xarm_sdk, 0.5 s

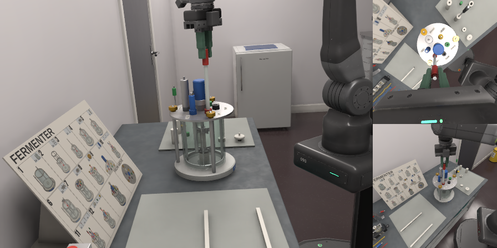R 492 -142 379, 1 0 -100, -94 -34 -1, 16. Base. Camera 985 719 512, -41 -85 -32, -89 46 -8
arm.set_servo_cartesian([492.2, -142.2, 378.6, -179.6, 0.1, -70.0])
arm.set_gripper_position(127)
base.move(0.0, 0.0, 0.0)

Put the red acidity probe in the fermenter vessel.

arm.set_servo_cartesian([492.4, -142.0, 292.0, -179.7, 0.1, -70.0])
arm.set_gripper_position(82)
base.move(-0.1, 0.3, 0.0)
